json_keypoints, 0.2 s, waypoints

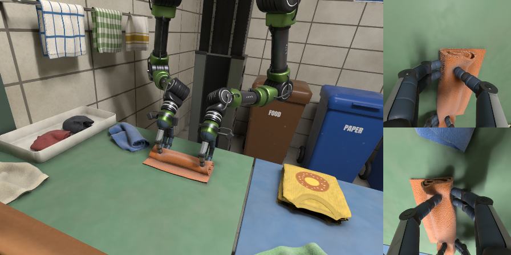R 360 -71 831, 19 0 -98, -98 0 -19, 19, tips 0 -19 146, 12 16 147, -12 18 147. L 363 101 829, 19 0 -98, 98 0 19, 23, tips 0 22 145, 12 -19 146, -12 -19 146. Base. Camera 1011 264 1273, -86 -29 -43, -36 93 8
{"right": {"points": [337.6, -71.1, 949.1, 379.1, -70.9, 834.9, 340.9, -70.9, 827.6], "thumb": [0.0, -19.2, 146.2], "index": [11.5, 16.0, 147.3], "middle": [-11.5, 17.5, 146.9]}, "left": {"points": [340.3, 101.8, 946.9, 384.2, 101.4, 833.1, 341.8, 101.5, 825.0], "thumb": [0.0, 21.6, 145.1], "index": [11.5, -18.7, 146.4], "middle": [-11.5, -18.7, 146.5]}, "base": [0.0, 0.0, 0.000]}

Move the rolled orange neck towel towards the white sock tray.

{"right": {"points": [346.2, -71.0, 951.8, 371.8, -71.2, 834.2, 351.9, -71.3, 831.6], "thumb": [0.0, -14.7, 145.3], "index": [11.5, 9.0, 146.3], "middle": [-11.5, 12.0, 146.9]}, "left": {"points": [349.6, 102.6, 949.7, 377.2, 102.4, 832.3, 352.6, 102.5, 829.1], "thumb": [0.0, 18.0, 145.1], "index": [11.5, -14.2, 146.4], "middle": [-11.5, -14.1, 146.4]}, "base": [0.2, 0.0, 0.000]}
